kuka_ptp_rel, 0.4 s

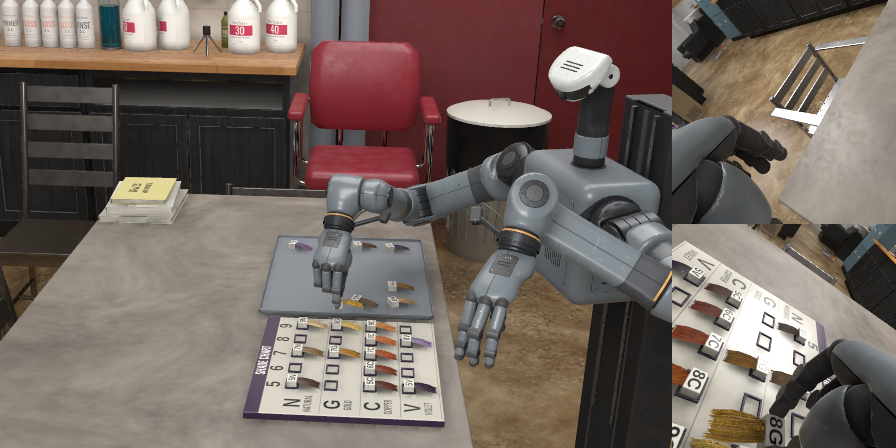R joints 38 48 -32 120 68 -74 1, 540 -72 847, 0 4 -100, 52 86 3, 10, tips 16 29 123, 25 65 124, 6 45 63, -14 43 56. L joints -11 82 35 134 64 -105 72, 434 443 1003, 0 0 -100, -71 -70 0, 96, tips 17 13 122, 29 -106 123, 6 -107 125, -18 -107 121. Torso joints 507. Base. Camera 944 1599 1633, -22 -91 -34, -97 22 2

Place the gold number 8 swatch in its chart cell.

R: PTP_REL {A1 4.67, A2 -6.61, A3 -6.20, A4 -5.57, A5 -5.91, A6 1.20, A7 3.25}
R: GRIP(0.0)
